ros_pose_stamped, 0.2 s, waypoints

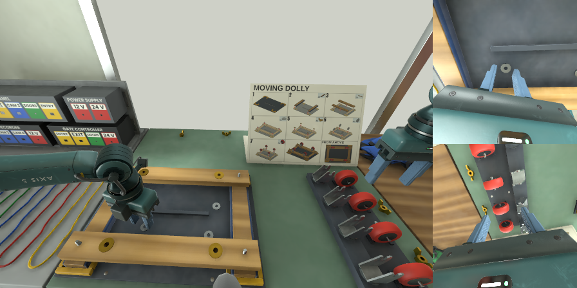R 420 -379 166, 0 0 -100, 1 100 0, 67. L 365 214 30, 0 0 -100, -25 -97 -1, 34. Base. Camera 116 4 476, 80 4 -60, 5 -100 0
right_pose: {position: {x: 0.4204, y: -0.3791, z: 0.1655}, orientation: {x: 0.007, y: 1.000, z: 0.000, w: 0.001}}
right_gripper: {position: 0.0674}
left_pose: {position: {x: 0.3651, y: 0.2136, z: 0.0295}, orientation: {x: -0.992, y: 0.128, z: -0.002, w: 0.002}}
left_gripper: {position: 0.0343}
base: {forward: 0.0000, left: 0.0000, turn_left: 0.000}

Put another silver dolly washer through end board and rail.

right_pose: {position: {x: 0.4206, y: -0.3789, z: 0.1660}, orientation: {x: 0.007, y: 1.000, z: 0.000, w: 0.001}}
left_pose: {position: {x: 0.3632, y: 0.2126, z: 0.0255}, orientation: {x: -0.992, y: 0.129, z: -0.001, w: 0.002}}
base: {forward: 0.0001, left: 0.0000, turn_left: 0.000}
